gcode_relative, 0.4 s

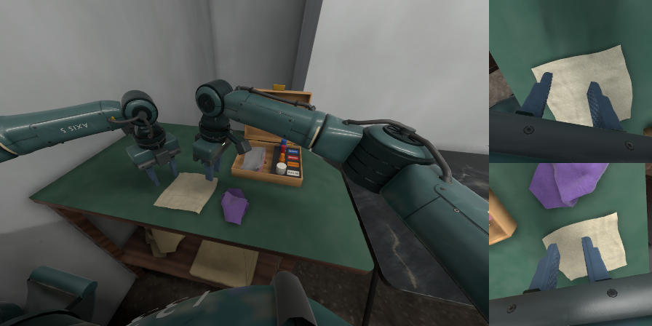R 428 180 96, 1 16 -99, -99 16 1, 30. L 405 326 69, 2 6 -100, 87 -49 -1, 46. Base. Head 13 39. Camera 113 19 406, 76 17 -63, 22 -98 0

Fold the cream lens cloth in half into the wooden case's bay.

T1 G91 G1 X-2.7 Y15.8 Z-13.1 A-0.5 B-0.2 C5.5 S30.1
T2 G91 G1 X5.5 Y3.7 Z-1.4 A0.5 B0.2 C14.8 S38.3
